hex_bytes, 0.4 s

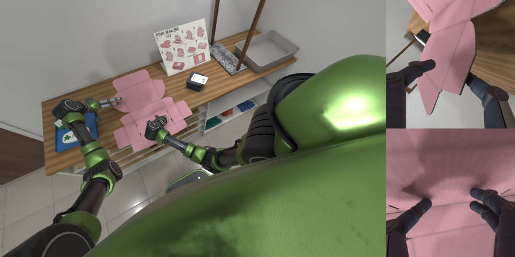R -257 771 432, -48 71 52, -80 -10 -60, 58, tips 0 -38 145, 12 37 146, -12 37 147. L -466 629 477, 65 48 59, -73 59 34, 56, tips 0 20 149, 12 -31 147, -12 -76 146. Base. Camera 1594, 0 90 43, 100 0 0

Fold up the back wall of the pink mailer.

8008008008008008008258007F581280080F8058008008009385F574089F89490E938800800800800800800800800800800800800
